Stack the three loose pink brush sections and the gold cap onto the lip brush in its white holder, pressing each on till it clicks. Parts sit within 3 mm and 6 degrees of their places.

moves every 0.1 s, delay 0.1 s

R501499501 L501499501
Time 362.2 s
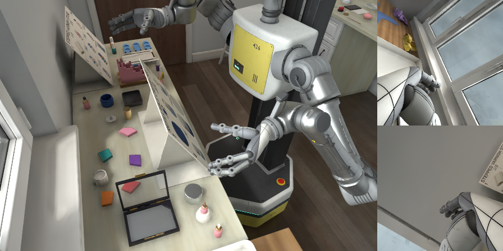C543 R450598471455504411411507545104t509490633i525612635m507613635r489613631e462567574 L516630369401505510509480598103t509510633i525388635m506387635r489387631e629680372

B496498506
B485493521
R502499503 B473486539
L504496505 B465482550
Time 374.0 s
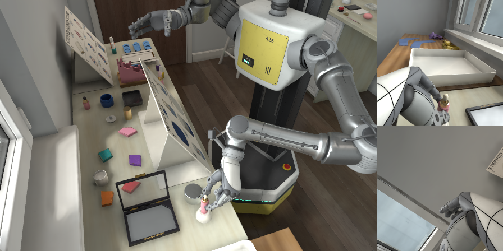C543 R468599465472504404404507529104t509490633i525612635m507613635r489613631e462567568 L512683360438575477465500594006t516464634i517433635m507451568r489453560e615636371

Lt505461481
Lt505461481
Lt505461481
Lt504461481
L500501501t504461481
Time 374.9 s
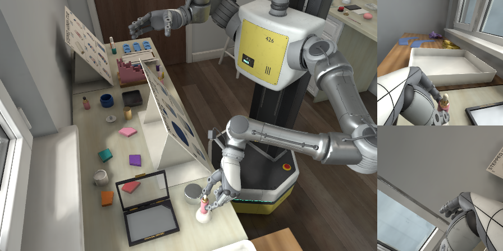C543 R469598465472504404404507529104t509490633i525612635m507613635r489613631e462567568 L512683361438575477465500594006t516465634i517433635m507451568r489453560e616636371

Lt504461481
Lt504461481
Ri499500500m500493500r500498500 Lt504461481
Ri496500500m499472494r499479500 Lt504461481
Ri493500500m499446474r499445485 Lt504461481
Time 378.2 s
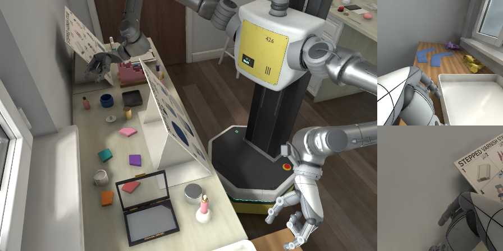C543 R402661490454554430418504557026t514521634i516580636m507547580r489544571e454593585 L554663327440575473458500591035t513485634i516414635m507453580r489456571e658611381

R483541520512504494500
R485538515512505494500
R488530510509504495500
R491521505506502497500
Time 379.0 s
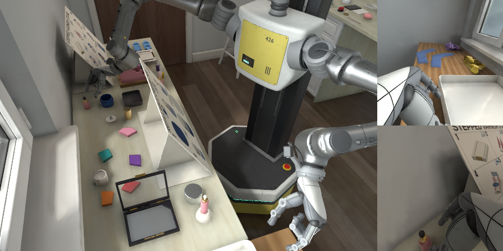C543 R392686501457573447423500563026t514521634i516580636m507547580r489544571e450600578 L555663327440575472458500591035t513485634i516414635m507453580r489456571e658611381

hold
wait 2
R501498501
hold
hold
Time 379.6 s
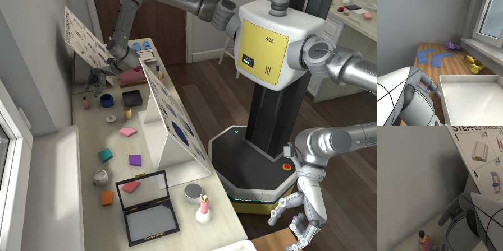C543 R392685501456573447423500563026t514521634i516580636m507547580r489544571e450600578 L555663327440575472458500591035t513485634i516414635m507453580r489456571e658611381

hold
R497505496
R493512492
R491516489
R491516489
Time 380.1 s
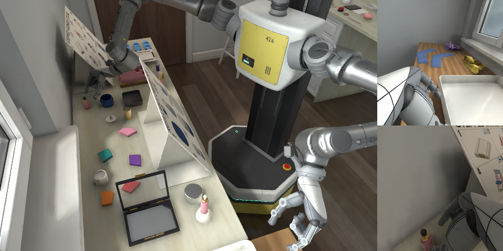C543 R390688499457573447423500563026t514521634i516580636m507547580r489544571e449601576 L555663327440575472458500591035t513485634i516414635m507453580r489456571e658611381

R492513490e494510479
R494510492e496506483
R496506495499501501500
R498504498
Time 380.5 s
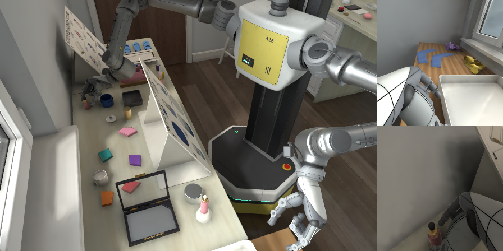C543 R386694494456573447423500563026t514521634i516580636m507547580r489544571e446605568 L555663327440575472458500591035t513485634i516414635m507453580r489456571e658611381

R499501500500500500500
hold
hold
Rt501503500i500498500
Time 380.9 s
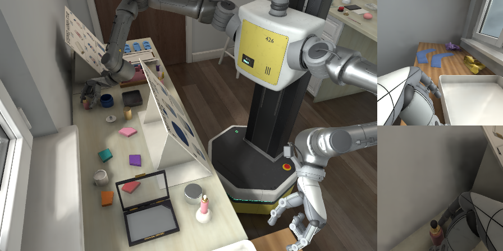C543 R386695493456573447423500564026t514521634i516580636m507547580r489544571e446606567 L555663327440575472458500591035t513485634i516414635m507453580r489456571e658611381

Rt501507500i500494500
hold
Rt501505500i500494500
Rt501504500i500494500
Rt501504500i500494500
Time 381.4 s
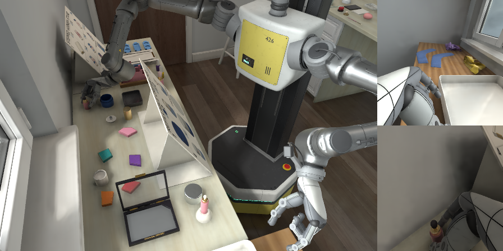C543 R386695493456573447423500564016t515528634i517573636m507547580r489544571e446606567 L555663327440575472458500591035t513485634i516414635m507453580r489456571e658611381

Rt501504500i500494500
Rt501504500i501494500
Rt501514496i502484495m499500498r500500499
Rt503530488i505470486m500500497r500500497
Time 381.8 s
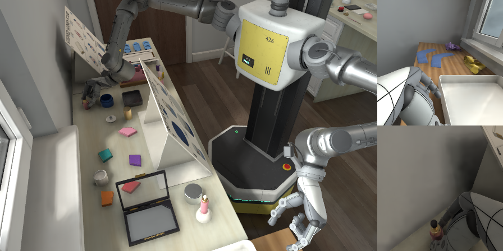C543 R386695493456573447423500564011t515530635i517569636m507547580r489544571e446606567 L555663327440575472458500591035t513485634i516414635m507453580r489456571e658611381

R501498501t505542480i508460478m500500496r500500497
R501493500t505541480i507462479m500500496r500500497
R501487498t505542480i506461478m500500497r500500497
R502481493500499500500t505541480m500500497r500500497
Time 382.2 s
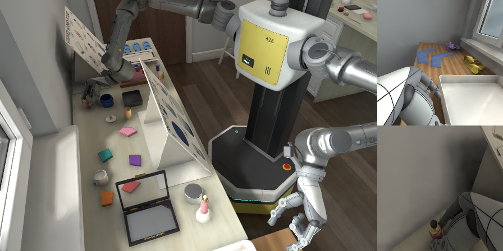C543 R386694493456573447423500564008t516532634i517566635m507547576r489544568e446605568 L555663327440575472458500591035t513485634i516414635m507453580r489456571e658611381

R502477488t505541480m500500497r500500497
R503476483500499500500t505541480m500500497r500501497
R503479481500499500500t505540481i508460478m500500497r500501497
R502483483500499500500t505540481m500500497r500501497
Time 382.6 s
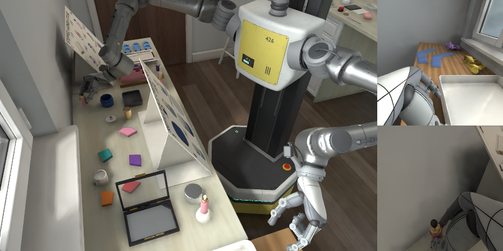C543 R387686488457573447422500563008t516533634i517567635m507547572r489544564e447601567 L555663327440575472458500591035t513485634i516414635m507453580r489456571e658611381

R502488488501499500500t505540481m500501497
R502494494500499500500t505540480r500501498
Rt505540480m500501498
R500499501t505540481m500501499r500502499
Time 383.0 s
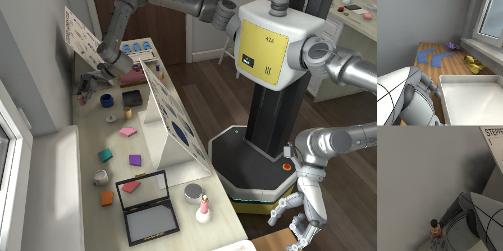C543 R388681482458573446421500562008t516533634i517567635m507548569r489545561e447599564 L555663327440575472458500591035t513485634i516414635m507453580r489456571e658611381

Rt505540481
R500498500t505540481
R502493493t505540481
R503487483501499500500t505540481
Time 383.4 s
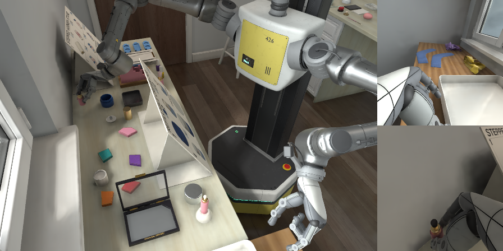C543 R388680481458573446421500562009t516533634i517567635m507549568r489547560e447599563 L555663327440575472458500591035t513485634i516414635m507453580r489456571e658611381

R505481471t505540481
R507477461502498499500t505540481e501492467
R509475454502498499500t505540481e503490461
R511475451502498499500t505540481
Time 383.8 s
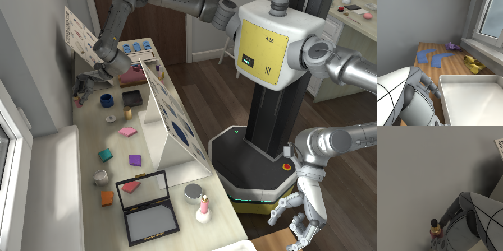C543 R390672468459575447420499560009t516533634i517567635m507549568r489547560e448596555 L555663327440575472458500591035t513485634i516414635m507453580r489456571e658611381

R512475451503498500500t505540481
R514476451503497500500t504540481
R516477451502497499500t504540481
R517478451502497499500t504540481
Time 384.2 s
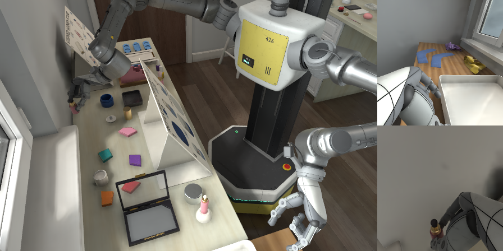C543 R395662447462577449418497557009t516533634i517567635m507549568r489547560e450593538 L555663327440575472458500591035t513485634i516414635m507453580r489456571e658611381

R519478452502497500500t504540481
R521480453502497500500t504540481
R524480453502497500500t504540481
R526481454502497500500t504540481
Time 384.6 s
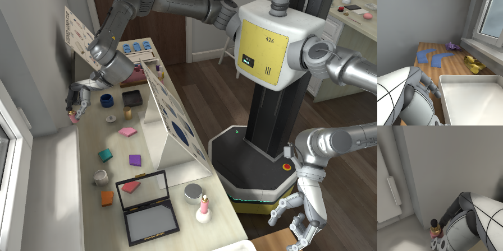C543 R404654425465580450416496553009t516533634i517567635m507549568r489547560e455592521 L555663327440575472458500591035t513485634i516414635m507453580r489456571e658611381

R529482456501497500500t504540481
R531483457501497500500t504540481
R533484459501497500500t504540481
R535486460501497501500t504540481
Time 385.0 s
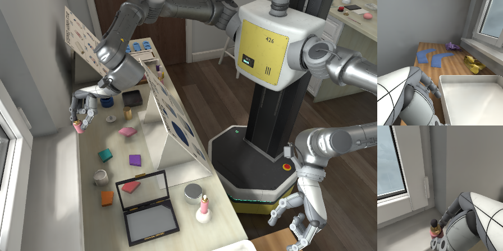C543 R416647406468581451413495550009t516533634i517567635m507549568r489547560e464592504 L555663327440575472458500591035t513485634i516414635m507453580r489456571e658611381

R538487461500497501500t504540481
R540488463500497500500t504540481
R541489465500496500500t504540481
R542490466500496500500t504540481
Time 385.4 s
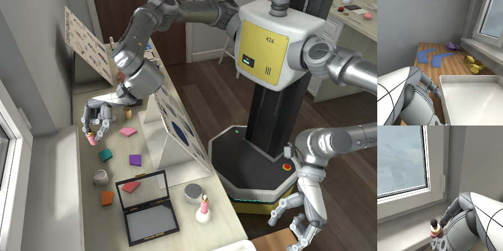C543 R435641387470582451411494545009t516533634i516567635m507549568r489547560e480592486 L555663327440575472458500591035t513485634i516414635m507453580r489456571e658611381

R544491468499497500500t504540481
R546493469499497501500t504540481
R547495471499496501500t504540481
R548497473499495501500t504540481
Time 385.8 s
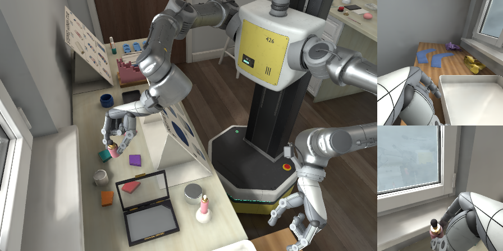C543 R455639372472582450409494541009t516533634i516567635m507549568r489547560e495594475 L555663327440575472458500591035t513485634i516414635m507453580r489456571e658611381

R548499475498495500500t504540481
R550501477497495500500t504540481
R551505481497495500500t504540481
R551510485497494501500t504540481
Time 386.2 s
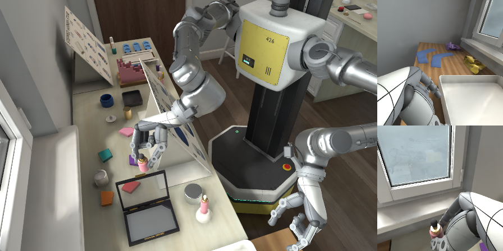C543 R473639363476581446406495535009t516533634i516567635m507549568r489547560e506596469 L555663327440575472458500591035t513485634i516414635m507453580r489456571e658611381

R551516490495493501500t504540481
R549522496495493500500t503540481i508459477
R546529503495492499500t503540481e496508499
R542533507495492499500t503540481e490515499
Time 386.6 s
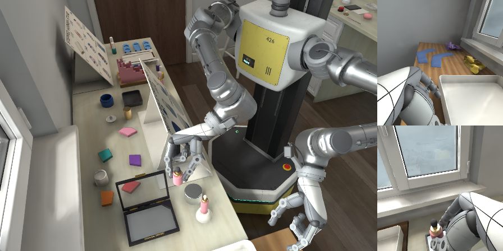C543 R495647358480577439403496526009t516533634i517567635m507549568r489547560e512597466 L555663327440575473458500591035t513485634i516414635m507453580r489456571e658611381

R534533508495494499500t503540481e490520499
R527531507496495499500t503540481
R519525505t503540481
R513518504499498499500t503540481e502515496
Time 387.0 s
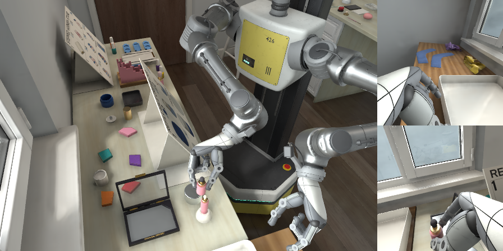C543 R509661360487573433402498517009t516533634i518567635m507549568r489547560e508603466 L555663327440575473458500591035t513485634i516414635m507453580r489456571e658611381

R506509502t503540481e501512497
R501503502t503540481e501507498
Rt503539481e502504498
Rt503539481
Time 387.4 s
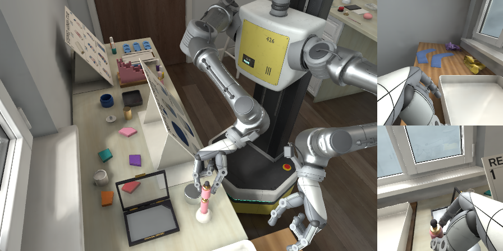C543 R511665361488573432401499516009t516533634i518567635m507549568r489547560e508606466 L555663327440575472458500591035t513485634i516414635m507453580r489456571e658611381

Rt503540481
R499500503500500499500t504540481
R498504504500500498500t504540481
R499509503t504539481
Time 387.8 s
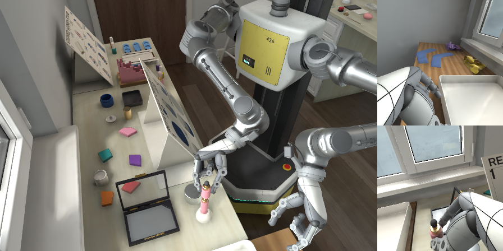C543 R511665361489573432401500516009t516533634i518567635m507549568r489547560e507607466 L555663327440575472458500591035t513485634i516414635m507453580r489456571e658611381

R500513502t504539481
R500513501t504539481
R500509502t504540481
R500505502t504540481
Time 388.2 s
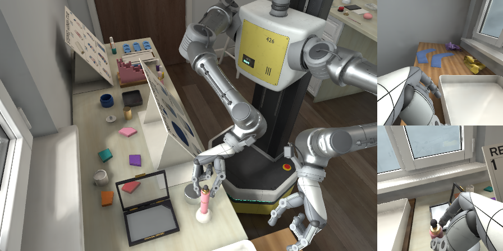C543 R511671361489573432401501516009t516533634i518567635m507549568r489547560e507610465 L555663327440575473458500591035t513485634i516414635m507453580r489456571e658611381

R500504502t504539481
R500504502t504539481
R500505502t504539481e500510499
R501505501t504540481e499513500
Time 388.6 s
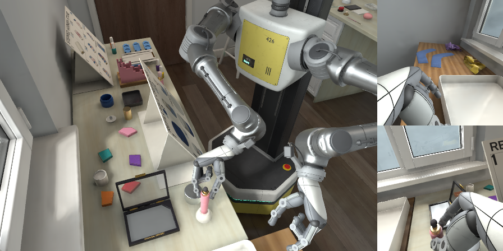C543 R511673361489573432401501516009t516533634i518567635m507549568r489547560e507611465 L555663327440575472458500591035t513485634i516414635m507453580r489456571e658611381

R501504501t504540481e499513500
R500506501t504539481
R500507501t504539481
R500507501t504539481
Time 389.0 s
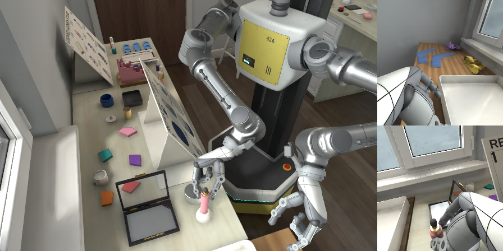C543 R511674361489572432401501517008t516533633i518567635m507549568r489547560e506614465 L555663327440575472458500591035t513485634i516414635m507453580r489456571e658611381

Rt504539482i507459478
R501503500t505539481
R501499500t505539481
R500497500t505539481
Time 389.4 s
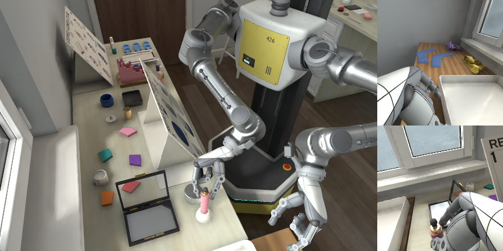C543 R511674361489573432401501516008t516534633i517568635m507549568r489547560e506614465 L555663327440575472458500591035t513485634i516414635m507453580r489456571e658611381

R500495501t505539481 L500498501
Rt505539481
Rt505539481
Rt505539481
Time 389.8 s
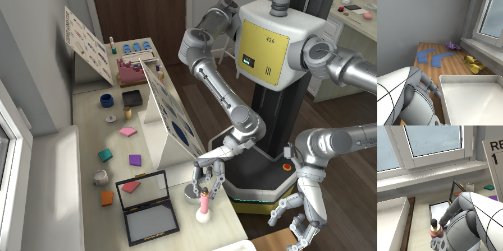C543 R511673361489573432401501516008t516534633i517568635m507549568r489547560e506613465 L555663326440575473458500591035t513485634i516414635m507453580r489456571e658611381

Rt505539481
Rt505539481
Rt505539481
R500498502t505539481
Rt505539481
R500498502t504539481
Rt504539481
Rt504539481
Rt504539481
R500500502t504539481
R500502502t504539481
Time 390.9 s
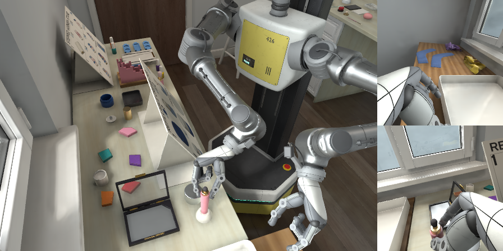C543 R511673361489573432401501516008t516534633i517568635m507549568r489547560e506613465 L555663327440575472458500591035t513485634i516414635m507453580r489456571e658611381

R500502502t504539481
Rt504539481
Rt504539481
Rt504539481
Rt504539481
Rt502521493i504477492 Lt501497500i500503500
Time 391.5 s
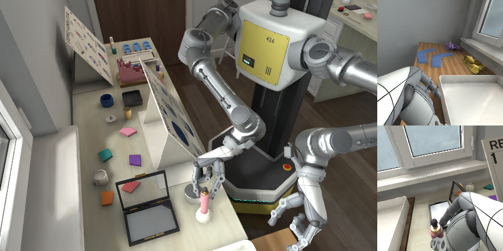C543 R511674361489573432401501516008t516534633i517568635m507549568r489547560e506614465 L555663327440575472458500591035t513485634i516414635m507453580r489456571e658611381

Rt500499500i500499500 Lt500496500i500505500
Ri499500500 Lt501482498i501518498m500500498r500500498
Ri499501500 Lt500500501i500501500m500500501r500500501
Rt500501500 Lt500496500i500504500m500500501r500500501
